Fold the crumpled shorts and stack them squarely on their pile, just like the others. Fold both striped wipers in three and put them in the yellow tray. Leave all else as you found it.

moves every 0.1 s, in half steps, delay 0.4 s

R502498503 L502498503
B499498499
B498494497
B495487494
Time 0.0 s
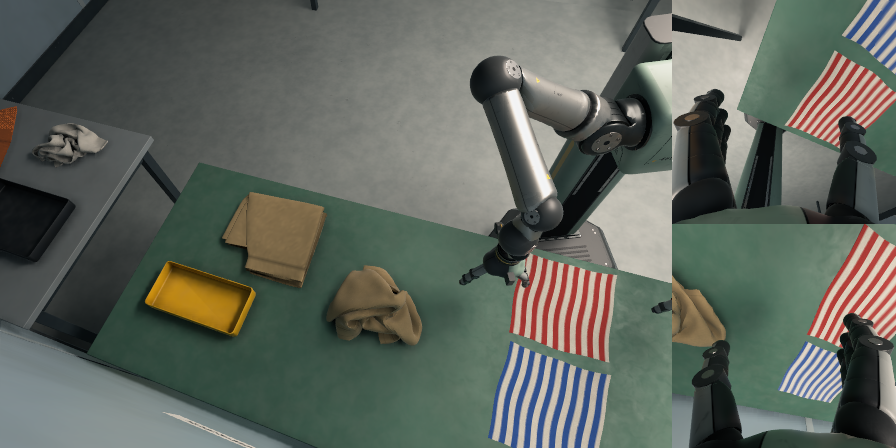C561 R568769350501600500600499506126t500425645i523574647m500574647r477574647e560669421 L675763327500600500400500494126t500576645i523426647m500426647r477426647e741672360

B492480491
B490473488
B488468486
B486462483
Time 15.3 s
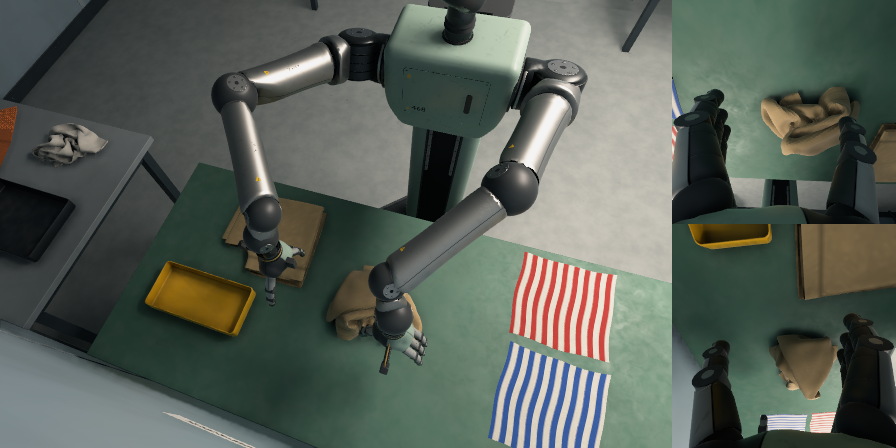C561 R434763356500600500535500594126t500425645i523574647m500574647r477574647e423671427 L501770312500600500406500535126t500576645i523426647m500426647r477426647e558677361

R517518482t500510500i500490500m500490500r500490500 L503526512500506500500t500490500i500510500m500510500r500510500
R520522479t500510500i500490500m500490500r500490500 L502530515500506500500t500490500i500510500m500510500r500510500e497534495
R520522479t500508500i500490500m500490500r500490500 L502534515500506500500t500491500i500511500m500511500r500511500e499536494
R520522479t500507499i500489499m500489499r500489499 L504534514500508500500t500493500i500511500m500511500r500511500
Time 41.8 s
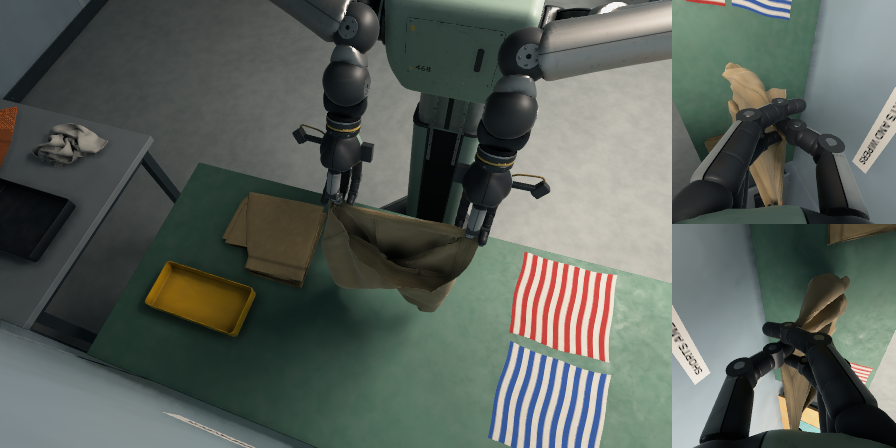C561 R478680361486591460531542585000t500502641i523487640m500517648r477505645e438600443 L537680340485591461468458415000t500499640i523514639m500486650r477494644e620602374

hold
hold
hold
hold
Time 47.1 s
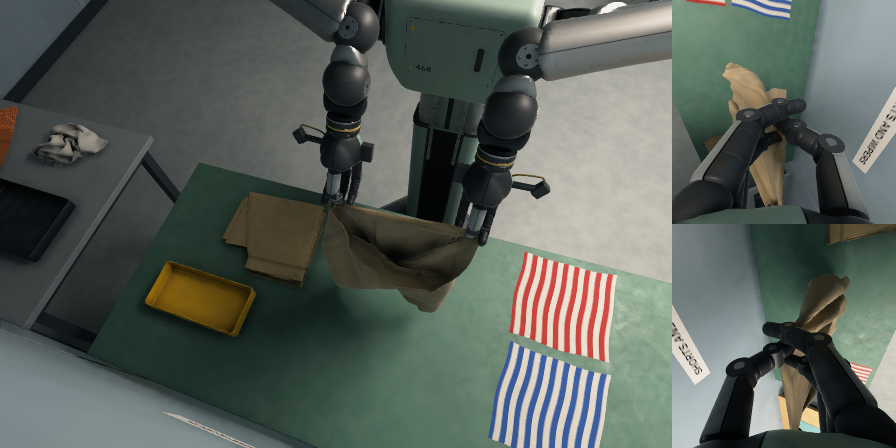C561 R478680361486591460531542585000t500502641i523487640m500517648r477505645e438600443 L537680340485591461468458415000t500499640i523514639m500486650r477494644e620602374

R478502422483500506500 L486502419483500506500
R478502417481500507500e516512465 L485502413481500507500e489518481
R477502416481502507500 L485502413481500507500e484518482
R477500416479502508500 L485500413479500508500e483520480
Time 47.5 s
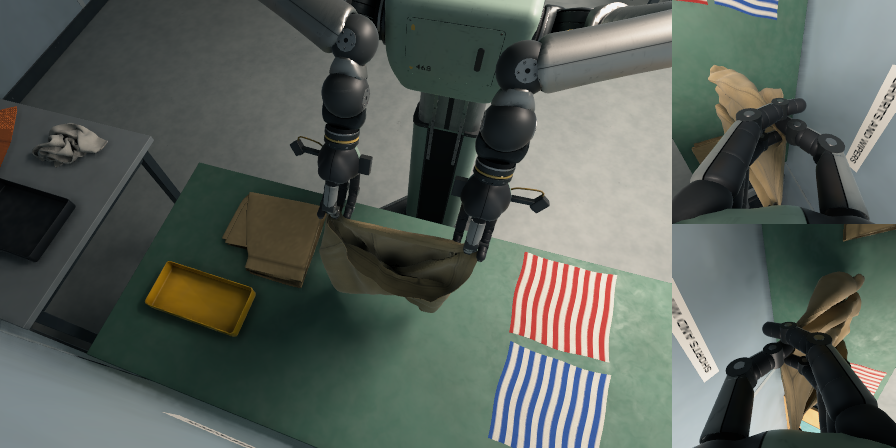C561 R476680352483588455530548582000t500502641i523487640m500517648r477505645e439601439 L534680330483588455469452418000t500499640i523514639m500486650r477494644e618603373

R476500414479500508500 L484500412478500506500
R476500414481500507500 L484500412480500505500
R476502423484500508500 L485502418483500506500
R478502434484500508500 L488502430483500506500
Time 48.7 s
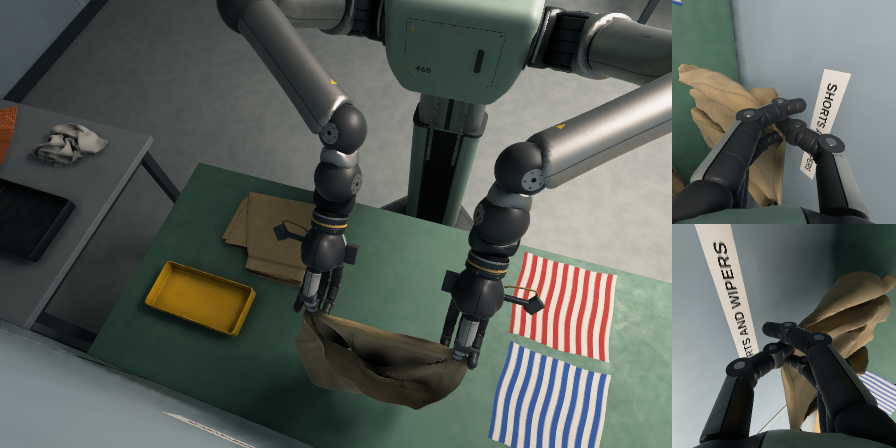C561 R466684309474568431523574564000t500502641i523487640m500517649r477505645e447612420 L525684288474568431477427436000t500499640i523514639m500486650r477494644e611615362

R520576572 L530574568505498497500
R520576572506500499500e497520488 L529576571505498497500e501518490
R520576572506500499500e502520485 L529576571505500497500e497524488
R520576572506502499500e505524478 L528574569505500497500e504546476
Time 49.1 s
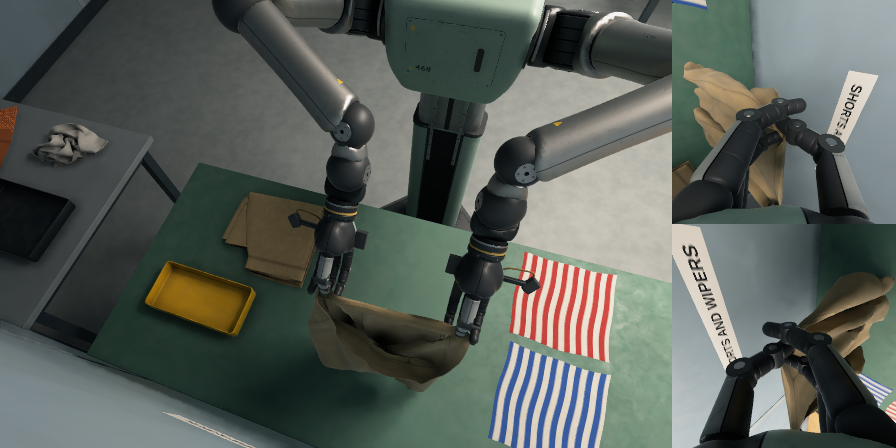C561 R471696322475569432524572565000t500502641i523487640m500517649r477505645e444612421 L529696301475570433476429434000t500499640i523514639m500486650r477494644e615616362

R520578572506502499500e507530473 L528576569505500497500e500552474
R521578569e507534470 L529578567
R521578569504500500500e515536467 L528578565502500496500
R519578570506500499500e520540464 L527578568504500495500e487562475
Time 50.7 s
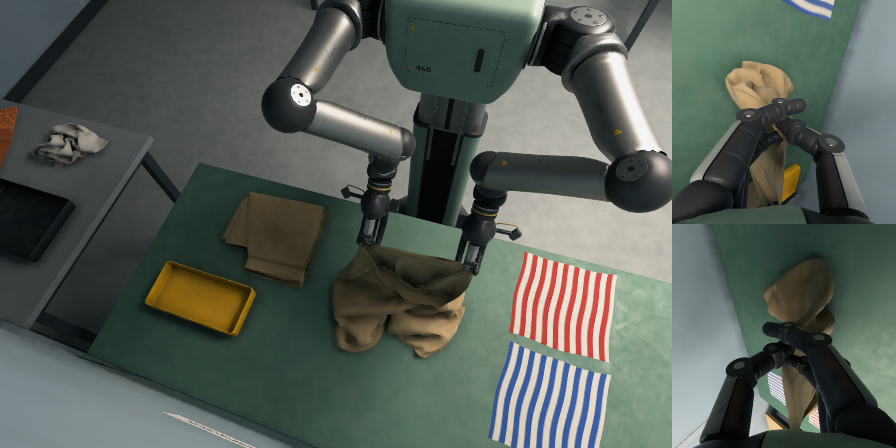C561 R492763379480581445528558576000t500502641i523487640m500517649r477505645e457650397 L551762358480582446472442423000t500499640i523514639m500486650r477494644e600656348

R519580570514500496500e487592517 L528580569513502494500e574598532
R521580569514500496500e464604534 L529578567513500494500e552572527
R518578571517502494500e447604551 L526576569516500492500e542556526
R516578572519502493500e438598564 L523574568518502491500e547552530
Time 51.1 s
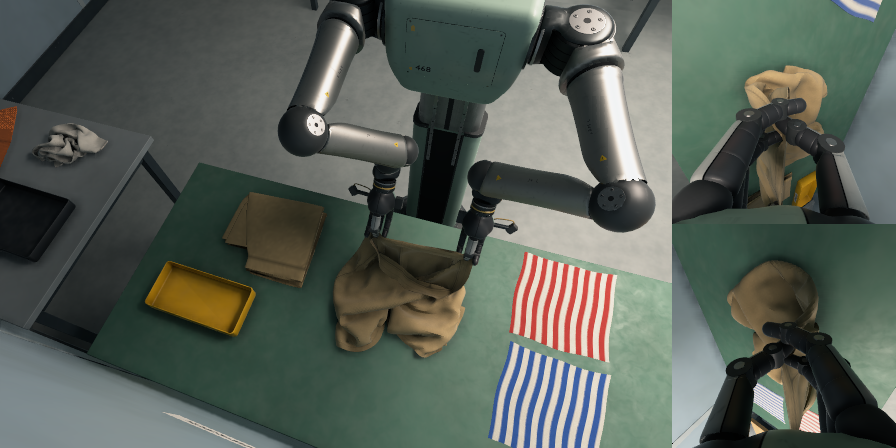C561 R497780392483587453530550582000t500503641i523487640m500517649r477505645e462666395 L556780371483587454470451418000t500499640i523514639m500486650r477494644e602675349

R514570564519500493500e444582565 L523566561519502493500e548544532
R515562559517500494500e453568561 L523558554517500494500e532538525
R511546545514500496500e466550551 L518546541511500495500e520530518
R505534535510500497500e472536543 L516534530510502497500e521522520
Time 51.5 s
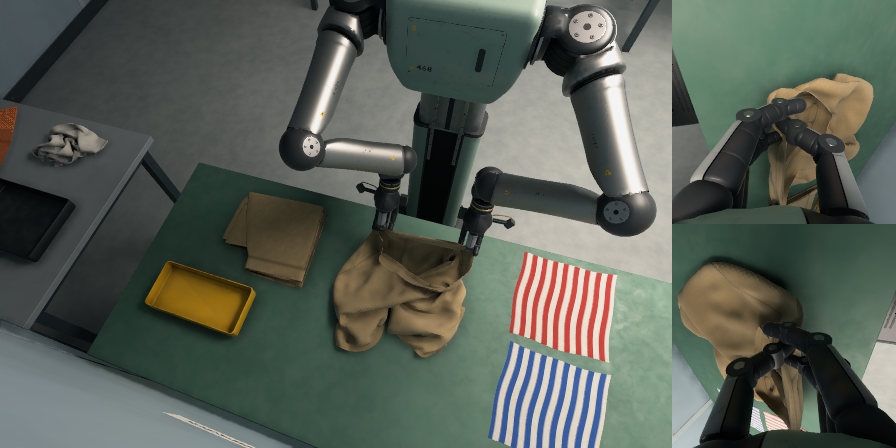C561 R502797406486592464532539586000t500502641i523487640m500517649r477505645e457687401 L561797385487592464468462413000t500499640i523514639m500486650r477494644e613693355

R501520521e482518525 L512518516e519512512
R499508510503498501500e492506510
Re495500503 L504502502
R496500505
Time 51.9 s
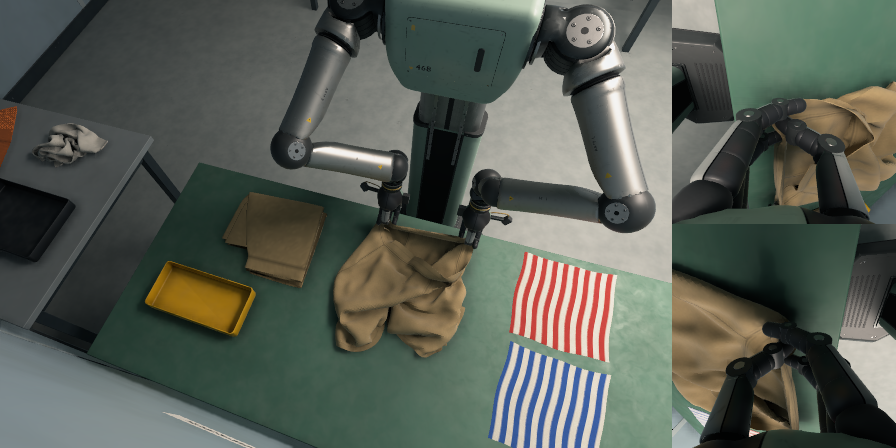C561 R506809417490596474534528590000t500502641i523487640m500517649r477505644e448703413 L564808396490596474467472410000t500499640i523514639m500486650r477494644e620703361

hold
hold
Rt500516489i500501500m500478491
Rt500505495i500510503m500486494r500499498
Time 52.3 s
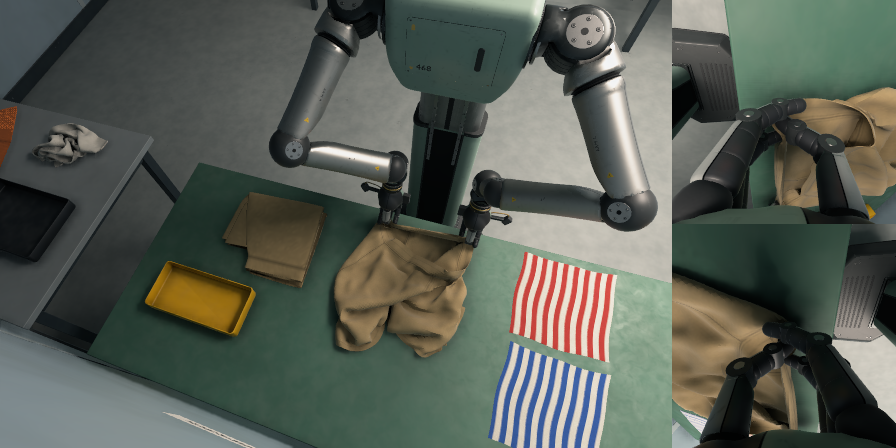C561 R506810418491597475533526591000t500502641i523487640m500517649r477505644e446706416 L565810397490597476467474409000t500499640i523514639m500486650r477494644e622704363

Rt500484502i500528506m500501497r500514501
Rt500468504i500538506m500512498r500522502
Rt500468504i500529504m500515498r500522502
Rt500474502i500521501m500513500r500516501
Rt500488500i500511500m500505500r500507500
Rt500496500i500506500
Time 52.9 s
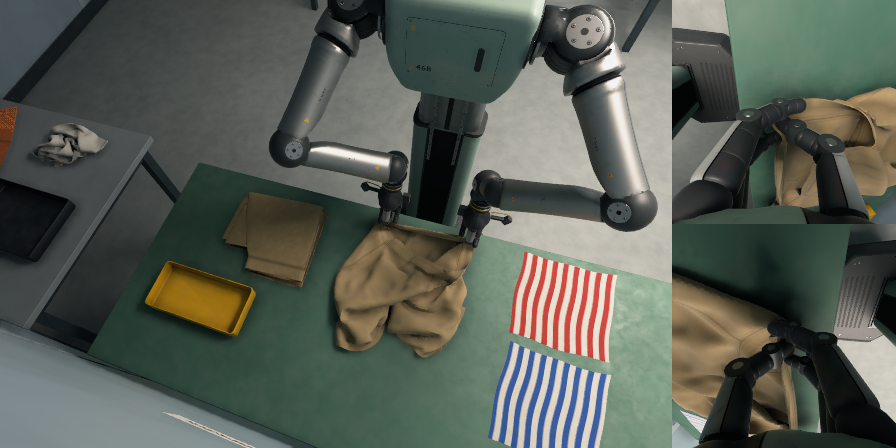C561 R506810418491597475533526591000t500500641i523497642m500517648r477508644e446706417 L565810397490597476467474409000t500499640i523514639m500486650r477495644e622704363

hold
hold
hold
hold
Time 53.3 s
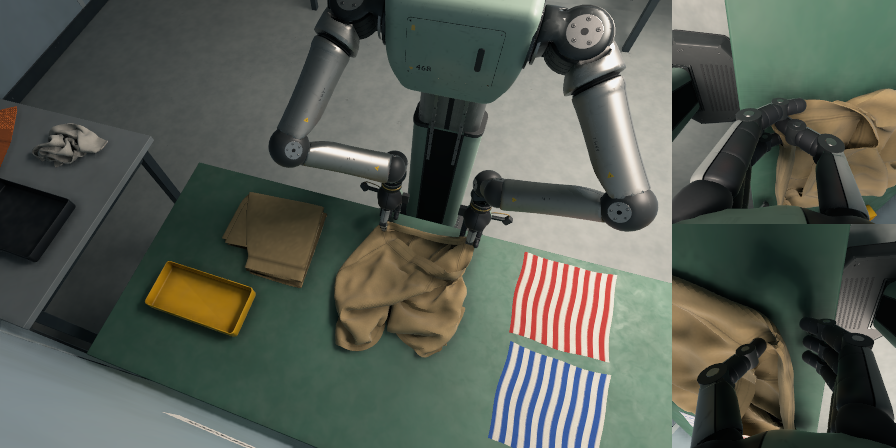C561 R505810418490597476533526591044t500469645i523528646m500530646r477530646e446706417 L566810397491597476466474409000t500499640i523514639m500486650r477499642e622704363

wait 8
R499498503
R499488503503500498500
R498478501507500496500
R497468499511502495500
R496462500514502496500
R493458497516500495500
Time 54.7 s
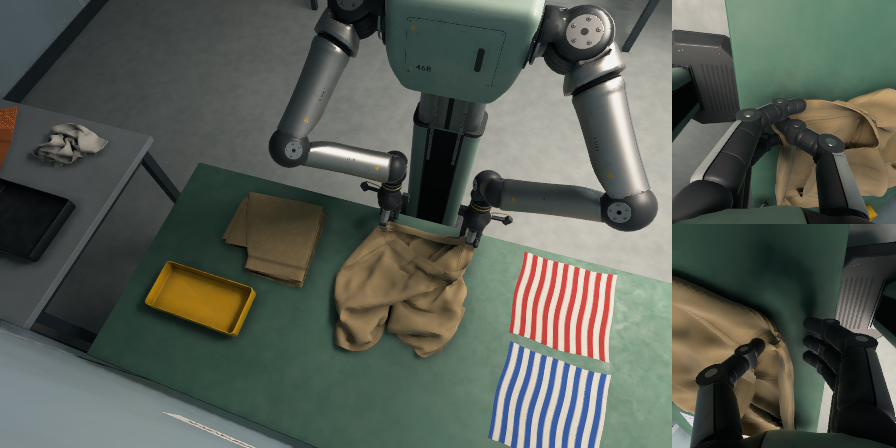C561 R505810419491597476533526591044t500468645i523530646m500530646r477530646e446706417 L566810397491597476466474410000t500499640i523514639m500486650r477499642e622704363

R492456491515500493500
R489458481515500493500
R485464472514500496500
R485470467512500497500
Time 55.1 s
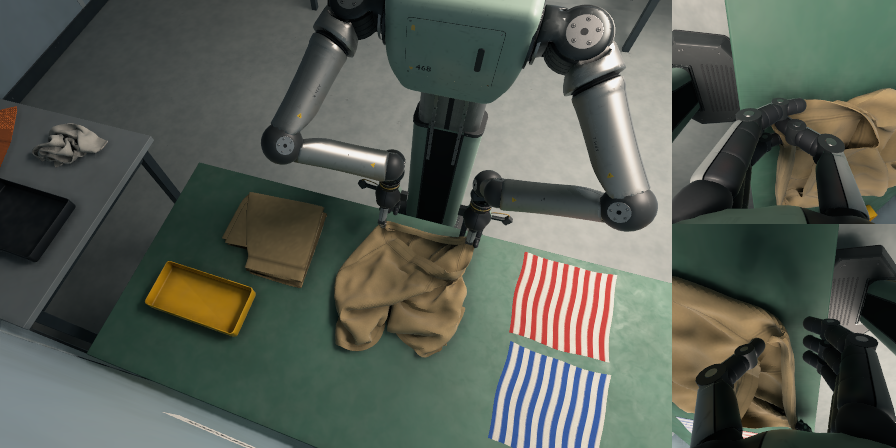C561 R505803418494599485534516593044t500468645i523530646m500530646r477530646e442701416 L565810397491597476466474410000t500499640i523514639m500486650r477499642e622704363

R487476471510500497500
R490484476505500497500
R491488482503500498500
Re500486496
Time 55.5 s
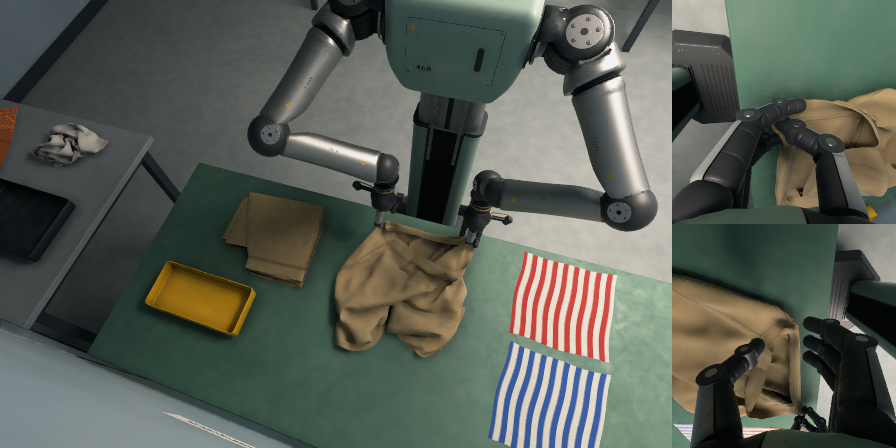C561 R502795413498600495534505594044t500468645i523530646m500530646r477530646e437692416 L565810397491597476466474410000t500499640i523514639m500486650r477499642e622704363

hold
R501500502
hold
Rt500501500i500499500m500499500r500499500
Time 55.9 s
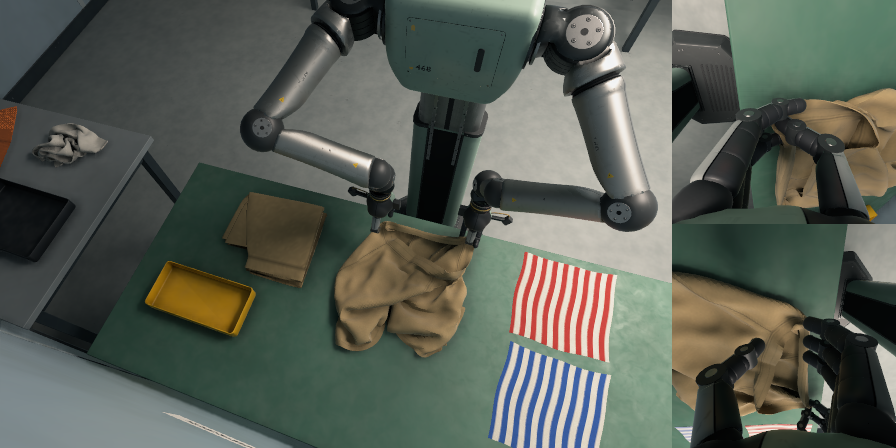C561 R500791408500600500535500594044t500468645i523530646m500530646r477530646e434688416 L565810397491597476466474410000t500499640i523514639m500486650r477499642e622704363

R504498500500494500500t500502500
R507500496500488500500t500510498i500495499m500495499r500495499
R509502492500482500500t500501500i500500501m500500501r500500501
R511502491501478502500t500507499i500496500m500496500r500496500
R513504490500474500500t500497501i500500501m500501501r500501501
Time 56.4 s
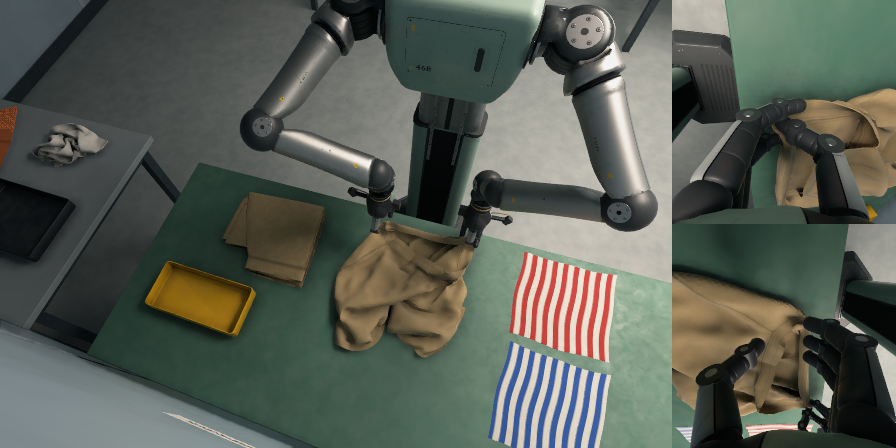C561 R500792408500600500534500594044t500468645i523530646m500530646r477530646e434687415 L566810397491597476466474410000t500499640i523514639m500486650r477499642e622704363

R514508489500472500500
R513510490500472500500i500501500m500501500r500501500
R512512493500472500500
R510514494500472500500
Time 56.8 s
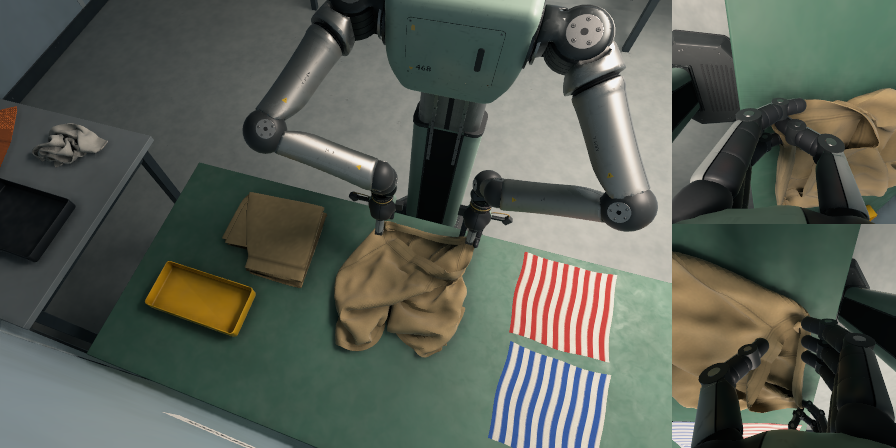C561 R502792407499600500522500598037t500473644i523528647m500528647r477528647e437686413 L565810397491597476466474410000t500499640i523514639m500486650r477499642e622704363

R509518495500470500500
R508520498500470500500
R508522498500472500500
R508524498500472500500
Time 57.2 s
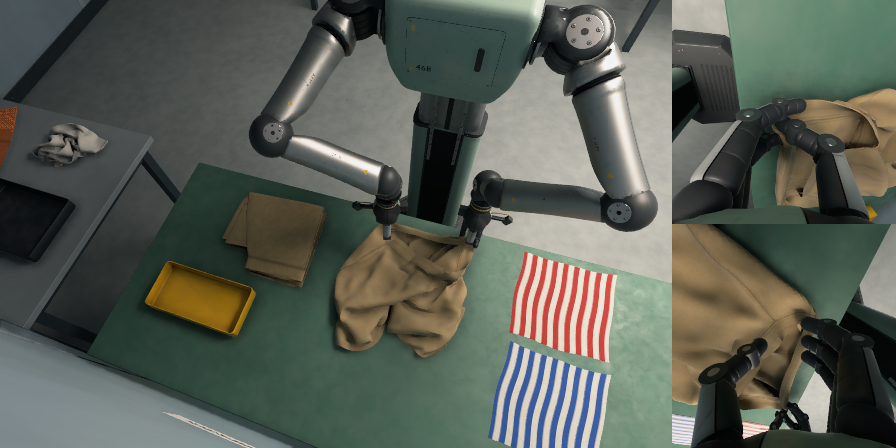C561 R504794404500600500501500600039t500471645i523527647m500528647r477528647e440687411 L565810397491597476466474410000t500499640i523514639m500486650r477499642e622704363

R506530499500472500500
R504540500500478500500
R504548500499486498500
R501546502499492498500e514522501
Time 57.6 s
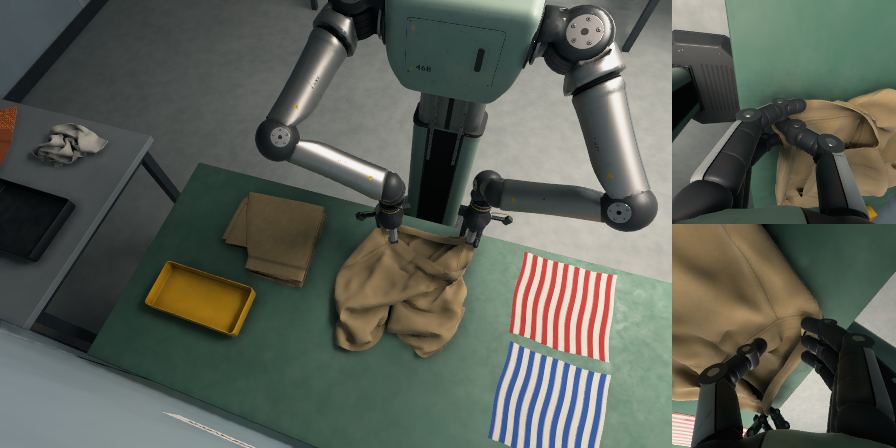C561 R506799403499600500479500598039t500471645i523528647m500528647r477528647e443689409 L566810397491597476466474410000t500499640i523514639m500486650r477499642e622704363

R498536501
R499518503500498500500
hold
hold
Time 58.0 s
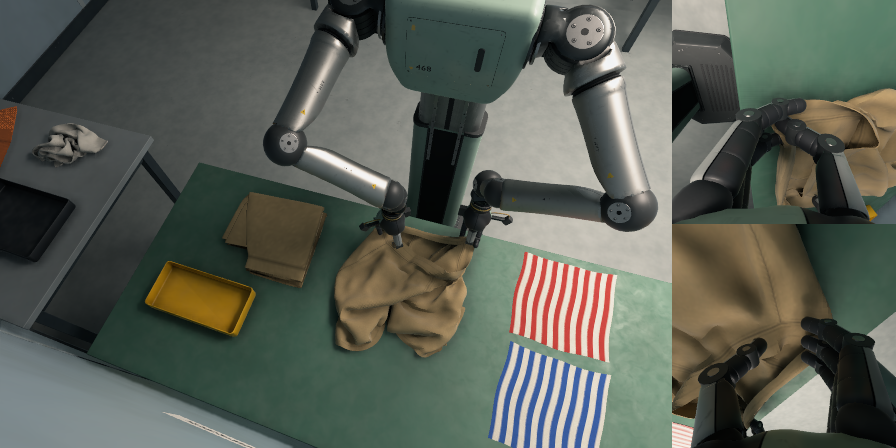C561 R508808402500600500463499593039t500471645i523528647m500528647r477528647e447693409 L566810397491597476466474410000t500499640i523514639m500486650r477499642e622704363

hold
hold
hold
R500500500
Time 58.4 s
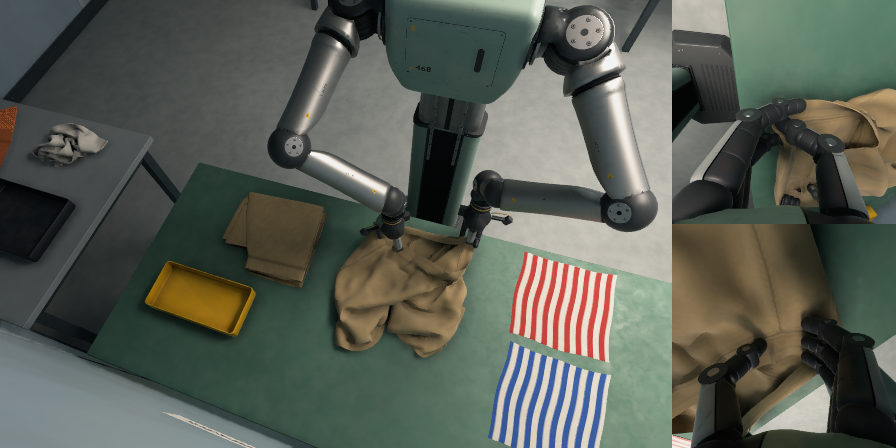C561 R508813402500600500461499592039t500471645i523528647m500528647r477528647e448695408 L566810397491597476466474409000t500499640i523514639m500486650r477499642e622704363

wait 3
Rt500503500i500497500m500496500r500497500
Rt500505500i500495500m500495500r500495500
Rm500495500
Rt500505500i500495500m500495500r500495500
Rt500505500i500495500m500495500r500495500
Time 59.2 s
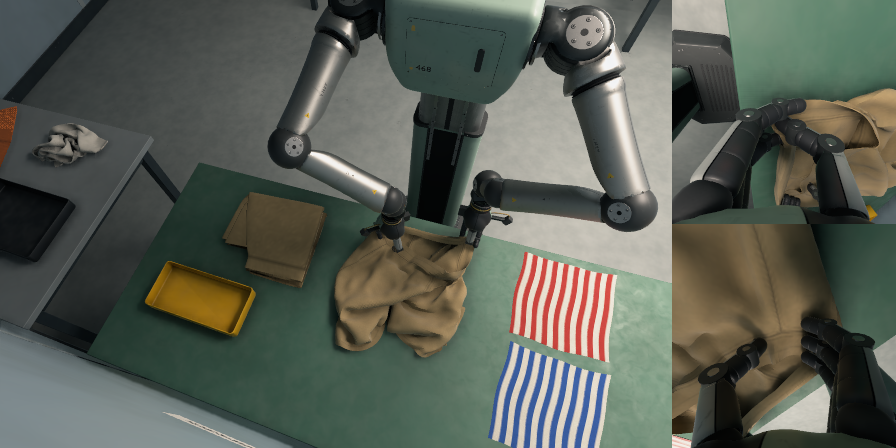C561 R508813402500600500461500592039t500471645i523528647m500528647r477528647e448695408 L566810397491597476466474410000t500499640i523514639m500486650r477499642e622704363

Rt500505500i500495500m500495500r500495500
Rt500505500i500495500m500495500r500495500
Rt500505500i500495500m500495500r500495500
Rt500505500i500495500m500495500r500495500
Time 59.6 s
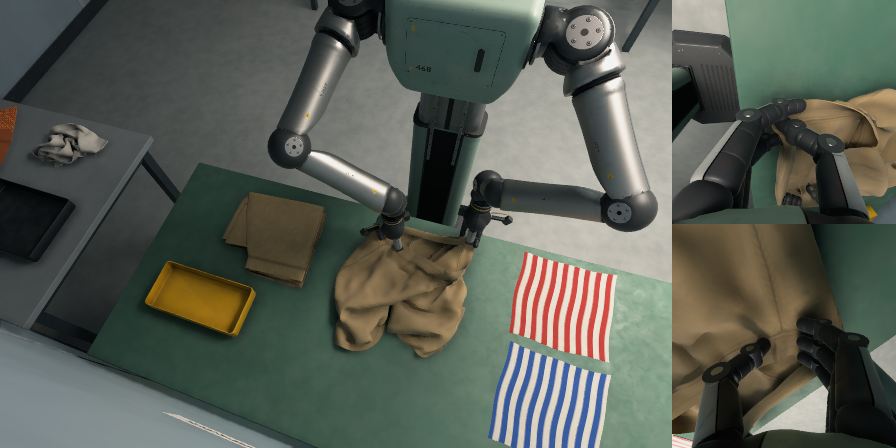C561 R508813402500600500461500592028t500476645i523522647m500522647r477522647e448695408 L566810397491597476466474410000t500499640i523514639m500486650r477499642e622704363

Rt500505500i500495500m500495500r500495500
Rt500505500i500495500m500495500r500495500
Rt500505500i500495500m500495500r500495500
Rt500505500i500495500m500494500r500495500
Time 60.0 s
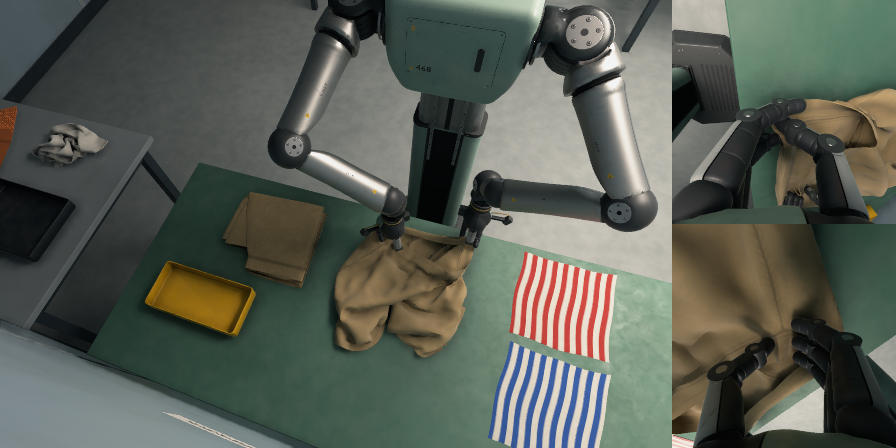C561 R508813402500600500461500592017t500481645i523516647m500516647r477516647e448695408 L566810397491597476466474410000t500499640i523514639m500486650r477499642e622704363

Rt500505500i500495500m500494500r500495500
Rt500505500i500495500m500494500r500495500
Rt500506500i500494500m500493499r500495500
Rt500506500i500494500m500493499r500495500
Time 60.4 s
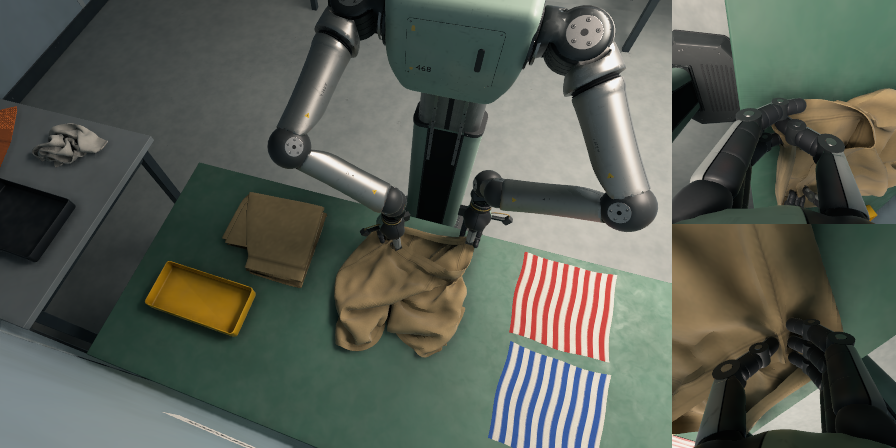C561 R508813402500600500461500592008t500486645i523511647m500511647r477510647e448695408 L566810397491597476466474410000t500499640i523514639m500486650r477499642e622704363

Rt500502499i500494500m500493499r500494500
Rt500513494i500494497m500490496r500494497
Rt500524487i500489494m500484492r500489494
Rt500532481i500486492m500480490r500487492
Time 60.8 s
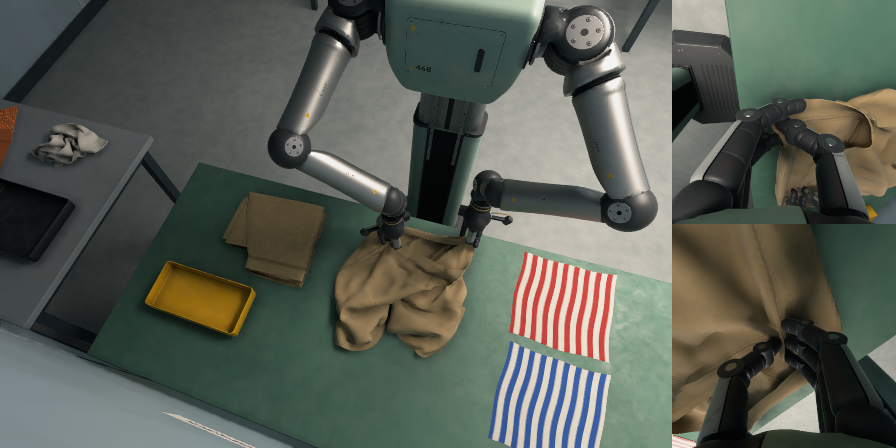C561 R508813402500600500461500592001t500489646i523505647m500507648r477505647e448695408 L566810397491597476466474410000t500499640i523514639m500486650r477499642e622704363

Rt500530482r500490495
Ri500493496
Rt500525484r500498500
Rm500474489
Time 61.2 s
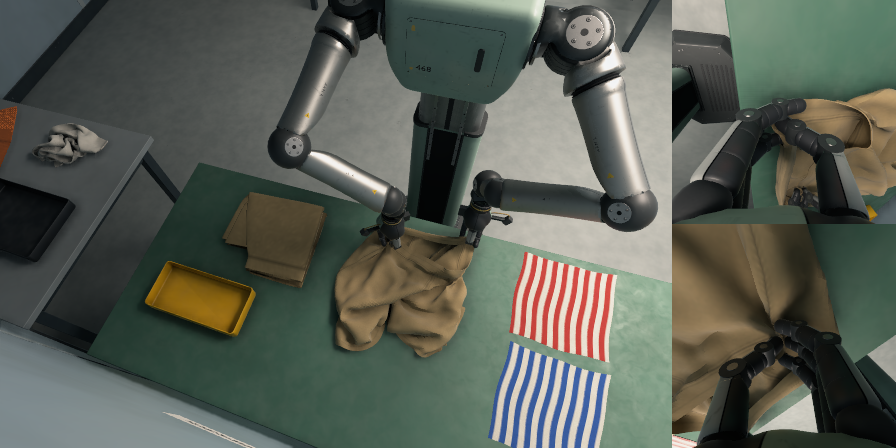C561 R508813402500600500461500592000t500491645i523497644m500508649r477496643e448695408 L566810397491597476466474410000t500499640i523514639m500486650r477499642e622704363

Ri500499500
Rm500473488r500499499
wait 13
R497486502498506501500 L498486497502500499500
R497472502498512501500 L495472489505500497500
R497460502500516500500 L492458484508500498500
R493452504500520500500 L491450477508498498500
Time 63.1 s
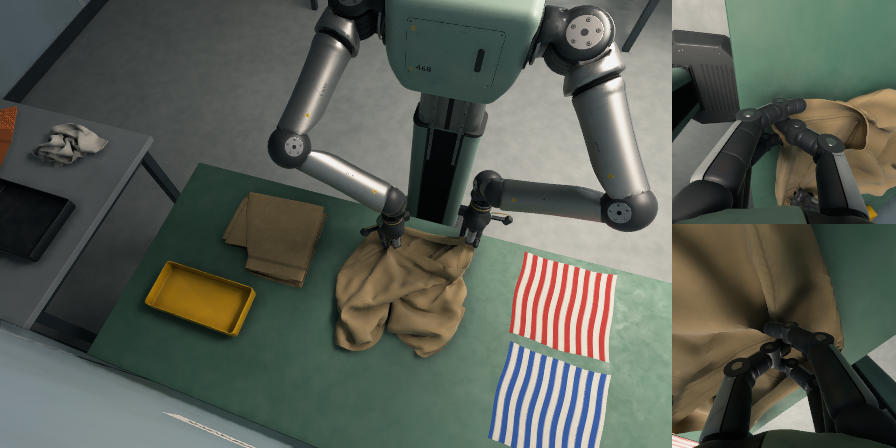C561 R508813402500600500461500592000t500498643i523489640m500513650r477488640e448695408 L566810397491597476466474410000t500499640i523514639m500486650r477499642e622704363

R490444503500524500500 L491444473507500496500
R489440502499526498500 L488442470509500495500
R487440501497528499500 L488440470
R484438500496528500500 L490438469503500498500e491450477
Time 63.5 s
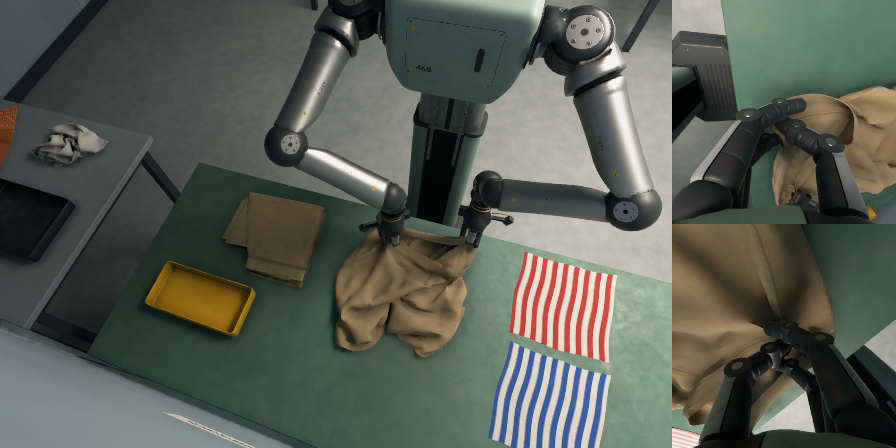C561 R507808402499600500468500595000t500498643i523488640m500513650r477488640e446693409 L565805395492597479466478409000t500499640i523514639m500486650r477499642e624702362

R482438497496526500500 L490440469503500498500
R480440494497526502500 L490442469505500497500e491440477
R475438490497526502500 L491442466e488430477
R471436487496526500500 L490440464503500498500e496434482
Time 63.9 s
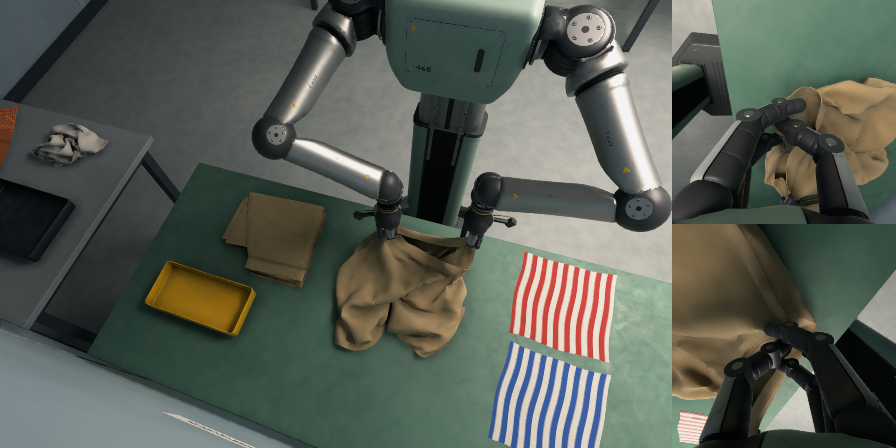C561 R505795402500600499487501599000t500499643i523488640m500513650r477488640e440687410 L562792388494599485466483408000t500499640i523514639m500486650r477499642e623695358

R470438485496526500500 L491444466505500497500e498434485
R468440482496526500500e479440508 L491444466e499428487
R469444484496524500500e484430505 L492448467503500498500e503442493
R472450484497520502500e486446508 L495456473e505454497
